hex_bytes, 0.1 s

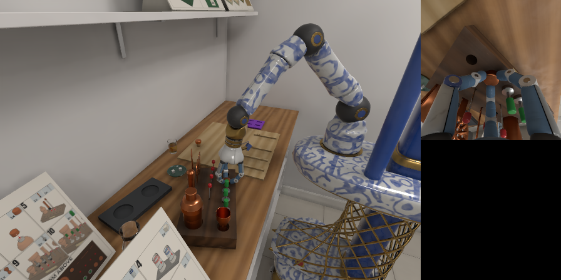R 56 546 667, -12 99 -4, 18 -2 -98, 22, tips 0 -18 145, 17 10 145, -18 10 145. Base. Camera 616, -1 49 87, 100 1 0

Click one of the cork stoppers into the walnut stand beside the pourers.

7FD800807800800800D258007B981D85483581E7AE836824800800800
